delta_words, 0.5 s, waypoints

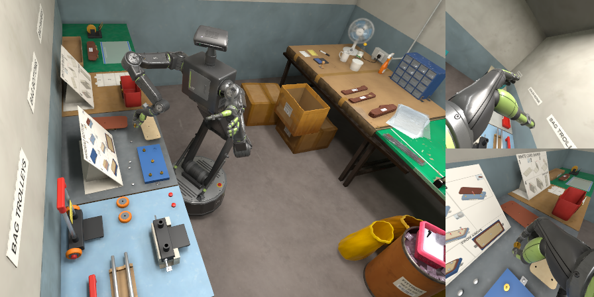R -349 1166 1309, -38 85 -36, -68 0 73, 5, tips 16 33 124, 16 60 125, 7 45 63, -10 43 56, -22 41 51. L 94 742 896, -73 -8 -68, -68 22 70, 96, tips 15 12 123, 21 -106 124, 4 -106 125, -13 -107 122, -28 -104 102. Base. Camera 1332, 10 70 71, 99 -15 0

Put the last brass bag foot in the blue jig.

R right 98 down 77 near 35 ccw 30 close 5t501513496i502487496m500499500r500500500l500500500 L up 1 tipaway 0 B500500500
